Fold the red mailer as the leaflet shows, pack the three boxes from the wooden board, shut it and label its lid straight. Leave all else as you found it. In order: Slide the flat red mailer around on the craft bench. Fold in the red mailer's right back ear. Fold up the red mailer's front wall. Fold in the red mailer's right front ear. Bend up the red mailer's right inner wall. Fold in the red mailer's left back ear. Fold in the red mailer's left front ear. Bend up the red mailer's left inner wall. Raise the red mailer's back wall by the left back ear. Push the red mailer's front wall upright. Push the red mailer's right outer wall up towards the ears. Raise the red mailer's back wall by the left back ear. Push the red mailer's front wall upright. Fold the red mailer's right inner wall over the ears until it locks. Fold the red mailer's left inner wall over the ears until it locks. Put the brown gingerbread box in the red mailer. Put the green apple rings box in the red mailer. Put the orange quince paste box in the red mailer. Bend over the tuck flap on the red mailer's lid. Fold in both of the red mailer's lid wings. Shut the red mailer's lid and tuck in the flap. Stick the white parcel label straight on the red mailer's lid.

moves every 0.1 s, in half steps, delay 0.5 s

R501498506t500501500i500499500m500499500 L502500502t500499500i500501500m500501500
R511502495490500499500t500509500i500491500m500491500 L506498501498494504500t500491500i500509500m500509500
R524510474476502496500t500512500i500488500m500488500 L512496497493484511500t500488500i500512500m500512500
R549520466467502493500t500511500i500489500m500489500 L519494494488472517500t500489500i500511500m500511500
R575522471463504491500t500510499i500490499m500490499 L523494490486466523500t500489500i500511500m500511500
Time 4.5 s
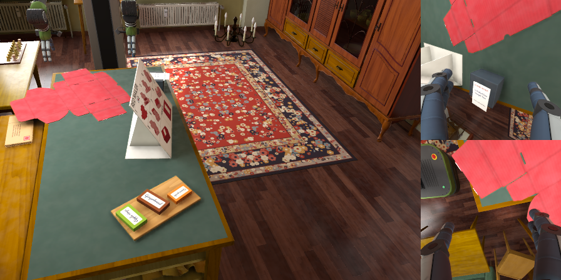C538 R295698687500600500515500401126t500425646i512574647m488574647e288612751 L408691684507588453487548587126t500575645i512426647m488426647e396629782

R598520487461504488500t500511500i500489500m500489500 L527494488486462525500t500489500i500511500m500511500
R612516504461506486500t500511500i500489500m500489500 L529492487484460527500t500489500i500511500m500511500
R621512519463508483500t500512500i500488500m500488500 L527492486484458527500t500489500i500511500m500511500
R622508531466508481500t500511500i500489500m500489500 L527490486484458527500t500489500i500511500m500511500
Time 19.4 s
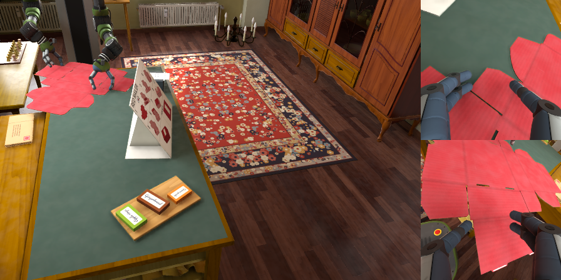C538 R286727714552565444465456417065t500458645i512541647m488541647e226676814 L371726653511573433404490473065t500542645i512459647m488460647e346682773

R504496476495484508500 L547504619515502507500m500494501
R508496477495484508500 L545504625515502507500
R512498481495484508500 L539504622512500505500
R511498485495486506500 L532506611
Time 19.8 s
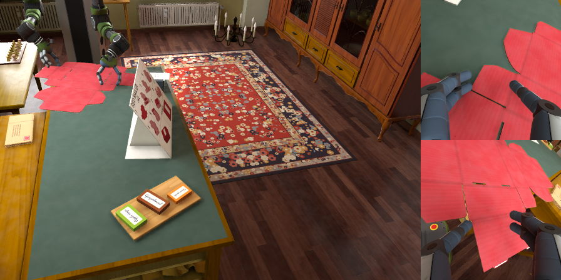C538 R284727712554565447474453416065t500458645i512541647m488541647e229677811 L378726667509576436404489473066t500542645i512459647m488460646e343682778

R509498491498490504500 L521506580506498503500
hold
hold
hold
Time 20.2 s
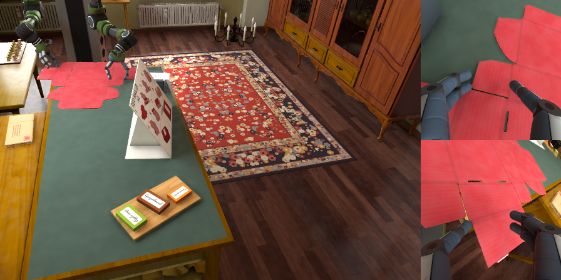C538 R284727708555566450483450415065t500458645i512541647m488541647e231679806 L385726684506581441404488474066t500542645i512459647m488459647e337681781

hold
hold
Lm500496500
hold
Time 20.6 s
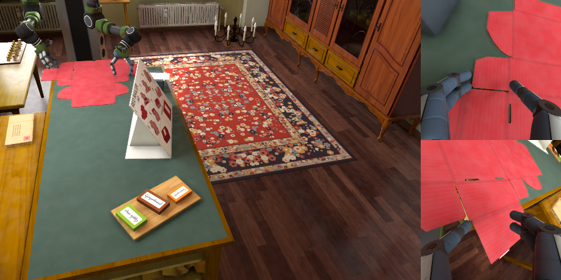C538 R286727706557567452488449415065t500458645i512541647m488541647e231680802 L388726696506582443404488474066t500542645i512459647m488459647e332680782

R502500500
hold
Lm500498501
hold
Lm500499501
hold
Lm500500501
hold
R502496500 L500502502
R500484500e500486498 L500490502m500500501e502486498
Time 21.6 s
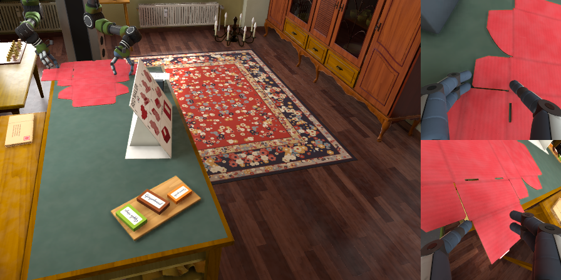C538 R286727706557567452489449415065t500458645i512541647m488541647e231680802 L388726696506582444404489473067t500542645i512459647m488457647e332680782

R500466500e500468498 L500472502e502468498
R500448500e500452500 L500452502m500501500e500452498
R500434500e500444500 L500432502e500444498
R500434502e500442500 L500432504m500502499e500442500
R500434502e500442500 L500434502e500442500
R500440502e500442500 L500440502e500442500
R500442502e500442500 L500442502e500442500
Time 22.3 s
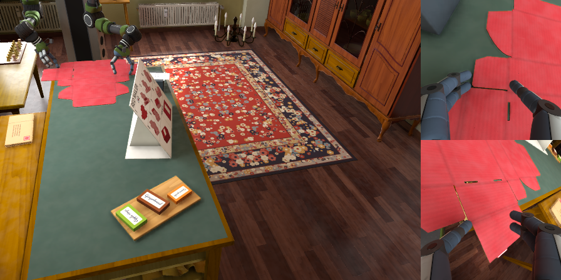C538 R286724706557567452489449415065t500458645i512541647m488541647e231678802 L388724696506583444404488473067t500542645i512459647m488457647e332679782

R500444500e500442500 L500444502e500442500
R500446502e500442500 L500444502e500442500
R500454502e500442500 L498452502e500442500
R500468502e500454500 L498468502e500456500
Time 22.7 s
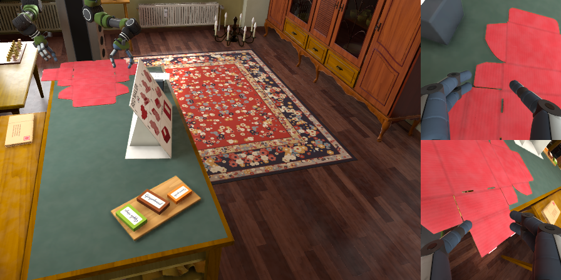C538 R286713706557567452488449415065t500458645i512541647m488541647e231669801 L388714697505583444404488473066t500542645i512459647m488459647e332670782

hold
L500494502
hold
hold
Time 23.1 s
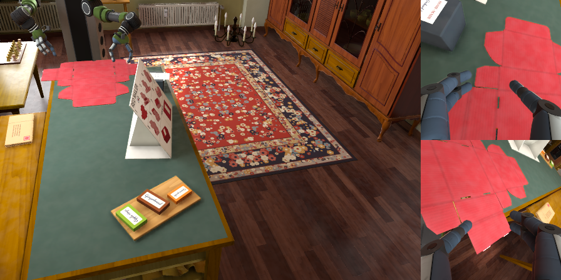C538 R286705706557567452488449415065t500458645i512541647m488541647e231660801 L388705697505583444404488473066t500542645i512459647m488459646e332661782

B499501502
B492506512
B481513528
B469521546
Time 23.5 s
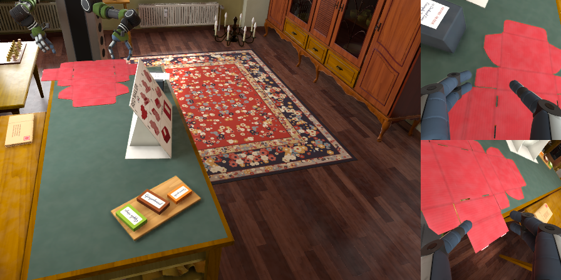C538 R286702706557567452489449415065t500458645i512541647m488541647e231655802 L388702697505583444404488473066t500542645i512459647m488459646e332656782

B460527559
R507496509498500502500 B454531567
B453532569
B456530565
L494498495 B462526556
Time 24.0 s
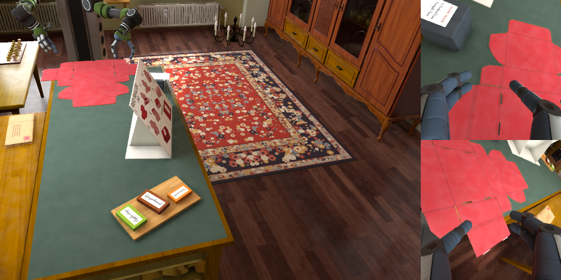C538 R291702708559567454491449414065t500458645i512541647m488541647e234655802 L393702702508583445405489470066t500542645i512459647m488459646e335656787

R492500495 B472519542
B484511525
hold
hold
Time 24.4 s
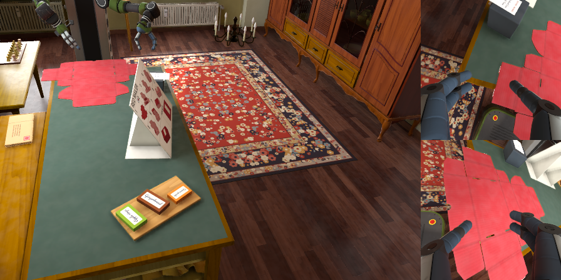C538 R325702731566567467509448415065t500458645i512541647m488541647e249655811 L426702746518582446414487451066t500542645i512459647m488459646e351656818

hold
hold
hold
hold
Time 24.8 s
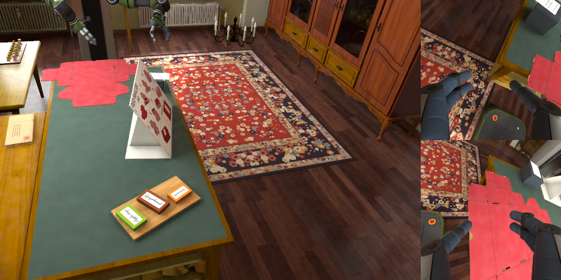C538 R338701745569567473518448417065t500458645i512541647m488541647e254655815 L438702771524582448419487442066t500542645i512459647m488459646e355656831

hold
hold
hold
R492504479492490499500 L487506469504506500500
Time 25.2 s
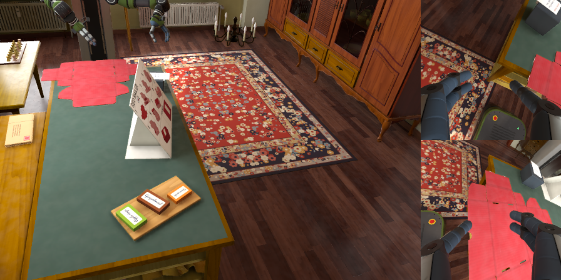C538 R338702742570567474518449416065t500458645i512541647m488541647e254655814 L437702768524583449419488442066t500542645i512459647m488459646e355656830

R486506461484482499500 L475512442508512503500
R479510442474472500500 L461520416512516503500
R476512432470468499500 L448522405512518503500
R474514427468464499500 L433526401512518501500
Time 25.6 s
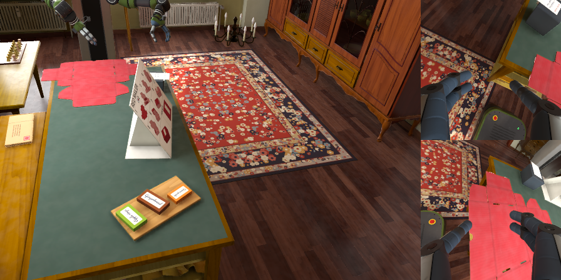C538 R338702743569567474518448416065t500458645i512541647m488541647e254655815 L438702769524582449419488442066t500542645i512459647m488459646e355656830

R475514425470466499500 L419526402510518499500
R473514425468464499500 L402526409510518497500
R473514423468464499500 L391526416509518495500
R473512421466464499500 L388524432505516494500
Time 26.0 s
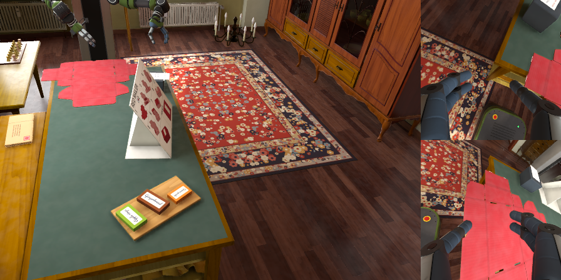C538 R336703737572564475526441423065t500458645i512541647m488541647e258656812 L434704760520585451416489446066t500542645i512459647m488459646e359656832

R473512421466464501500 L388522448503514494500
R473512421466464501500 L381522461501512494500
R473512423466464501500 L372522468499512492500
R473514423466464499500 L361524477497512490500
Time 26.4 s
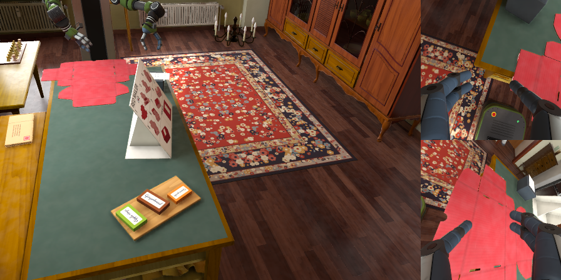C538 R333705725578560479538429440065t500458645i512541647m488541647e263657805 L422709745517588455411493454066t500542645i512459647m488459646e363656835

R475512423466464499500 L357524485495512489500
R475512425468464499500 L354524495493512489500
R475512425468464501500 L353524501491512489500
R475512425468464501500 L353524505491512489500
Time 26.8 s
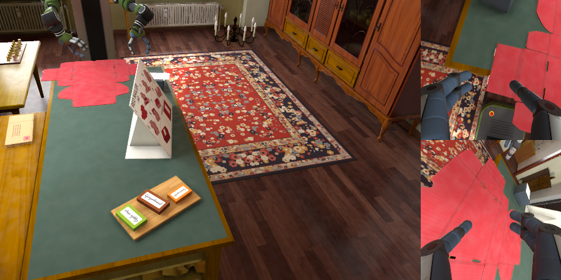C538 R329707714581556484547421460065t500458645i512541647m488541647e266657799 L406712737516588456408497460066t500542645i512459647m488459646e364656839

R475512423468466501500 L355522505491512489500
R475512423466464499500 L363520502493512491500
R475512421466464499500 L382518499495510493500
R473514419466464499500 L418512499496508496500
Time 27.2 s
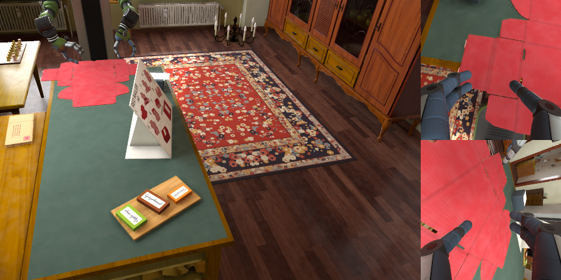C538 R325709702584553490552416484065t500458645i512541647m488541647e268657789 L385716733519587454406502466066t500542645i512459647m488459646e367655847

R473512419466464501500 L454506498
R475512423466464501500
R476510428468466501500 L494500501
R476510428468466499500
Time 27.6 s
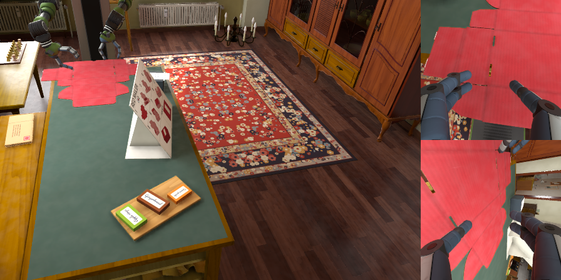C538 R321711689585552499552415513065t500458645i512541647m488541647e269655775 L360720733522583449404508472066t500542645i512459647m488459646e377654850

R475510425468466499500
R477510426468466499500
R480510434470470499500
R484506452478478500500
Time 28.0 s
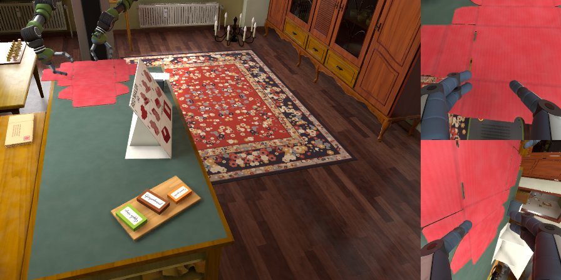C538 R317713676585552507546420538065t500458645i512541647m488541647e270651762 L352721733522582448404509474066t500542645i512459647m488459646e379654848

hold
hold
hold
hold
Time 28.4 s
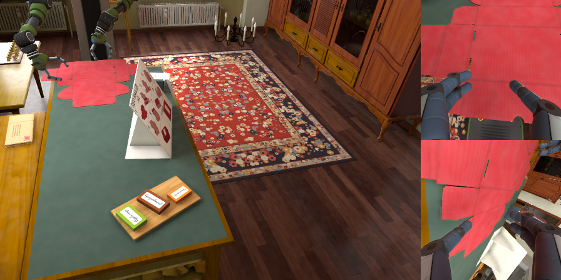C538 R313715665584553514536427558065t500458645i512541647m488541647e269644747 L352721733522582447404509474066t500542645i512459647m488459646e379654848

hold
hold
hold
L502500502
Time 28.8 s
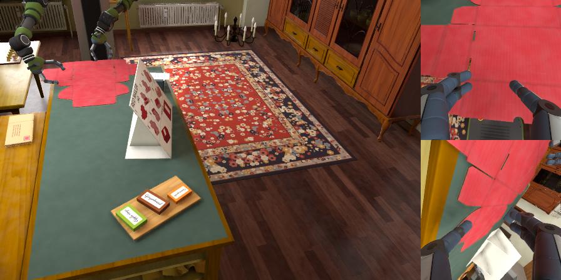C538 R312716660583554516532432566065t500458645i512541647m488541647e268641743 L352721733522582448404509474066t500542645i512459647m488459646e379654848

R502498504
L502500502
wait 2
R502508504 L502518502
R504518504 L502536502
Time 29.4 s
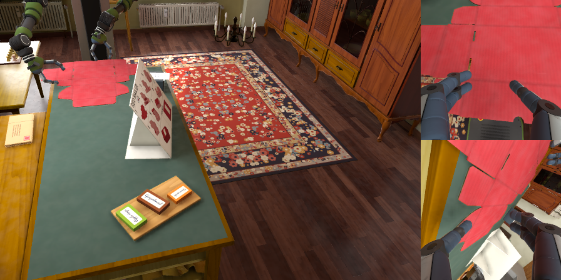C538 R312716660583554516532432566065t500458645i512541647m488541647e268641743 L352721733522582447404509474066t500542645i512459647m488459646e379654848

R504528504 L502546502
R504530504 L502546502
R502522504 L502540502
R504512504 L500536502
R519504516500496502500 L502526502
